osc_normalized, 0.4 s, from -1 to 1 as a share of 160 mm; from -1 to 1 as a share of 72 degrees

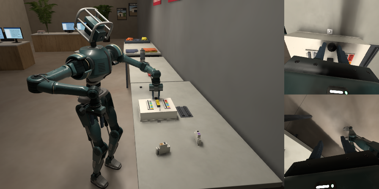R 330 -413 145, -1 -1 -100, -100 0 1, 58. L 481 169 95, 1 3 -100, 92 40 2, 35. Base. Camera 950 -1109 752, -38 82 -42, 91 42 0

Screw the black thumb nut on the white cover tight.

[0.000, 0.000, 0.000, 0.000, 0.000, 0.000, -0.05, 0.000, 0.000, 0.000, 0.000, 0.000, 0.000, 0.72, 0.000, 0.000, 0.000]
